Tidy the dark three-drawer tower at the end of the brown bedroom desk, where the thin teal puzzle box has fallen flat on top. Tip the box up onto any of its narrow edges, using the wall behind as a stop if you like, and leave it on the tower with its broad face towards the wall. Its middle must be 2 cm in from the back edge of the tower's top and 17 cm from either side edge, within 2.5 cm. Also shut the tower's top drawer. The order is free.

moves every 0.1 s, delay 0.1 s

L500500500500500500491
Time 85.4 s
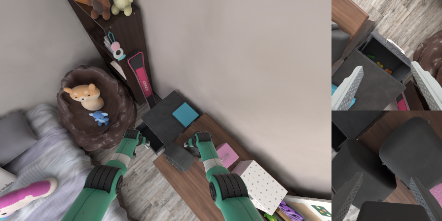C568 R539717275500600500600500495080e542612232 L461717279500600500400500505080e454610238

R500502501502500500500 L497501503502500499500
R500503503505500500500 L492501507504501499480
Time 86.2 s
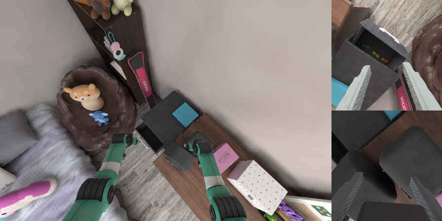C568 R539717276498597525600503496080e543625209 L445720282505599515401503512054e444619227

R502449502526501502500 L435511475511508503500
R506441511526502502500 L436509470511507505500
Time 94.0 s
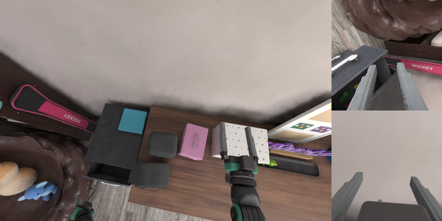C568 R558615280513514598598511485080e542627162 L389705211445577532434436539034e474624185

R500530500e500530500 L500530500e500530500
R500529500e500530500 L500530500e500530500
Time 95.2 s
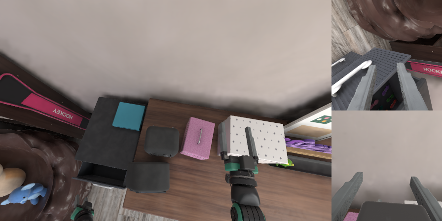C568 R558615280513514598598511485080e542627162 L389705211445577532434436539034e474624185

R500525500e500531502 L500525500e503529500
R500520500e500527503 L500520500e503525500
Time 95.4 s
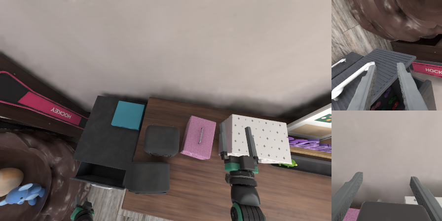C568 R558615280513514598598511485080e542627162 L389704211445577532434436539034e474624185

R500515500e500521502 L501515500e503519500
R500510500e500513501 L500510500e501512500
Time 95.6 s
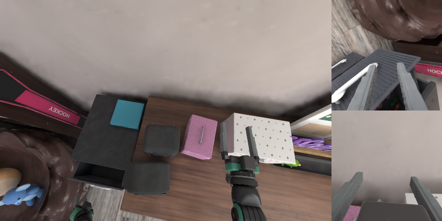C569 R558614280513514598598511485080e542627163 L389703211445577532434436539034e475624185

hold
hold
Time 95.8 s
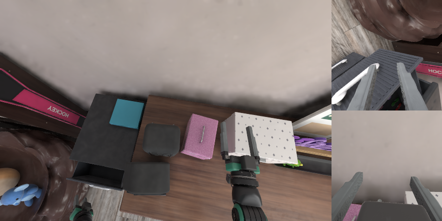C569 R558613280513514598598511485080e542627163 L389703211445577532434436539034e475624185

hold
hold
L501507504500502500500
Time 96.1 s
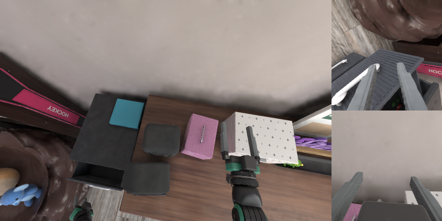C568 R558613280513514598598511485080e542627163 L389703211445577532434436539034e475624185

L501515509500504500500
L502526518500508500500
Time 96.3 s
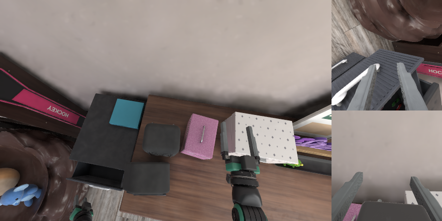C568 R558613280513514598598511485080e542627163 L389703212445577533434436540034e474624185

L502533525500511500500
L504530533500513500500
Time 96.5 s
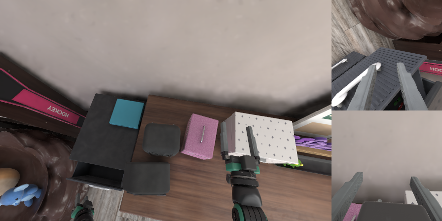C568 R558613280513514598598511485080e542627163 L389709215447577536436436543034e471625184

L505522539500513500500
L506511543500512500500
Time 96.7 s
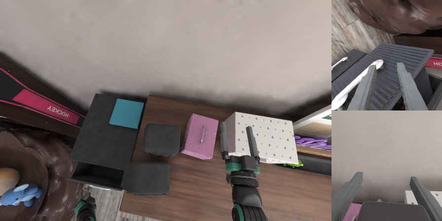C568 R558613280513514598598511485080e542627163 L390712219449577538439436546034e466626182

L507505545501512500500
L507502546501512500500
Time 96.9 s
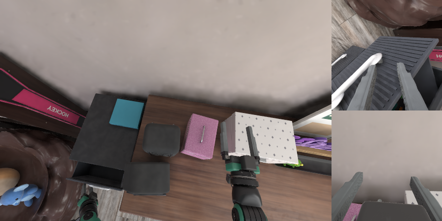C569 R558613280513514598598511485080e542627163 L390714225451577541442436550034e463627180

L508501549501512500500
L508501549500512499500
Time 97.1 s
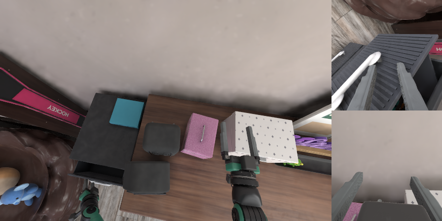C569 R558613280513514598598511485080e542627163 L391714231453576545445435553034e460628179

L508501545500511499500
L507501540500509499500
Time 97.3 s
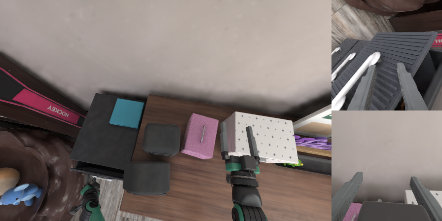C569 R558613280513514598598511485080e542627163 L393714238456576547448435556034e456628179

L506501533
L506501528500504499500
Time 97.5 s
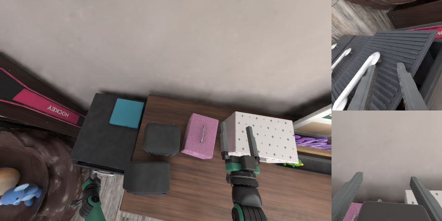C569 R558613280513514598598511485080e542627163 L393714243458576549451435558034e454629180

L505501523
L504501518
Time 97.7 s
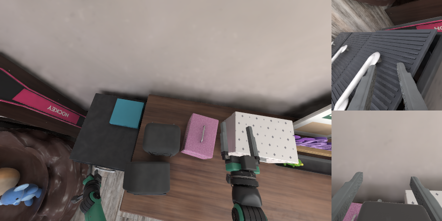C569 R558613280513514598598511485080e542627163 L394714247459576550452435559034e452629181

L504501513500502500500
hold
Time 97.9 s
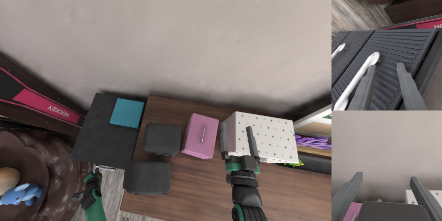C569 R558614280513514598598511485080e543627164 L394714248459576550452436559034e452629182

L503501511
hold
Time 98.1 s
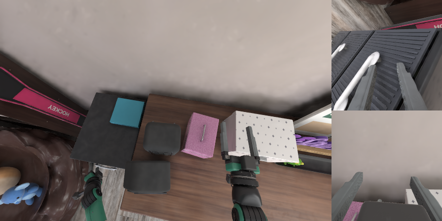C569 R558614280513514598598511485080e543627164 L395714248459576550452435559034e452629182

hold
hold
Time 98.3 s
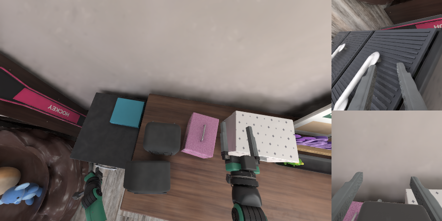C569 R558614280513514598598511485080e543627164 L394714248459576550452435559034e452629182

L504495505
L505488499501504500500
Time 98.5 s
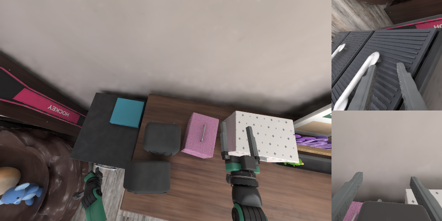C569 R558614280513514598598511485080e543627164 L394714248459576550452435559034e452629182

L508473491501507500500
L512457487503511501500
